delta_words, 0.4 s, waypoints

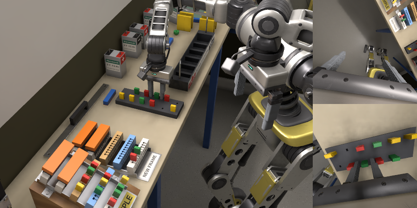R -2 837 1062, 0 100 0, -93 0 36, 32. L 206 514 608, 0 100 0, -32 0 95, 110. Base. Camera 1735, 0 64 77, 100 0 0

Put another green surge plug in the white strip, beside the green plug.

R right 0 tipaway 1 close 32 L right 1
